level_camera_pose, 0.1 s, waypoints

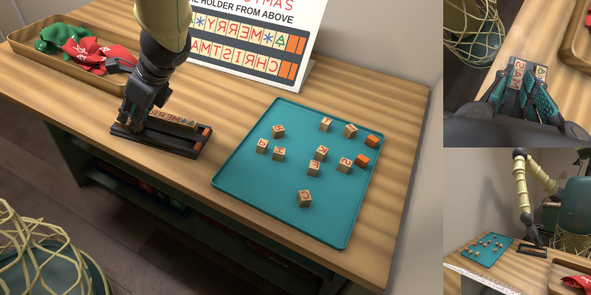R -194 467 534, -44 88 17, 37 0 93, 23. Base. Camera 523, 1 73 69, 100 -1 0
R452617384456588517537500593023 B500500500

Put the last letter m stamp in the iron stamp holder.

R451617384455588517537500593017
